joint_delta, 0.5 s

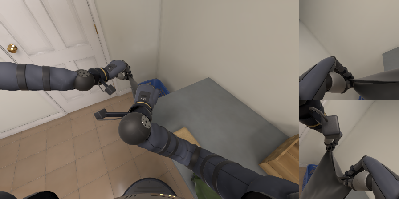R joints 31 -7 -61 128 -44 -115 42, 437 18 348, 49 -9 -87, 85 -14 50, 0, tips 15 39 126, 24 53 126, 4 53 127, -13 47 122, -28 49 110. L joints 113 49 -130 117 -9 -25 113, 582 99 347, 45 -34 -82, -66 49 -57, 0, tips 14 -39 125, 20 -51 126, 4 -50 126, -12 -47 122, -28 -49 109. Torso joints 805. Base. Head 0 50. Camera 127 1 712, 64 0 -77, 0 -100 0

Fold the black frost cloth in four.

R498495498499494500497500t502527489i496485494m500490495r500500500l500500500 L503504498503500502499500t504475490i499513495m501506496r500499500l500500500 B500500500
